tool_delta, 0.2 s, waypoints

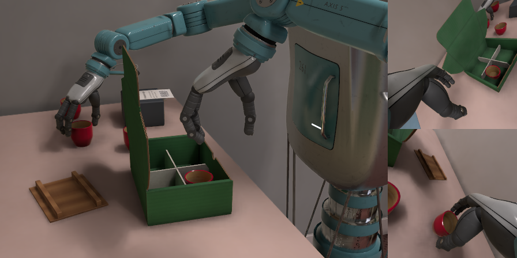R -287 475 1134, -14 99 4, -60 -5 -80, 75, tips 15 1 124, 21 91 126, 4 92 126. L 48 306 714, 14 99 -1, 99 -14 -5, 63, tips 15 -8 124, 21 -86 125, 4 -86 125. Base. Camera 525, 0 39 92, 100 0 0

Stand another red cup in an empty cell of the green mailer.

R501500504t500500500i500500500m500500500 L500500500500500500501t500500500i500500500m500500500
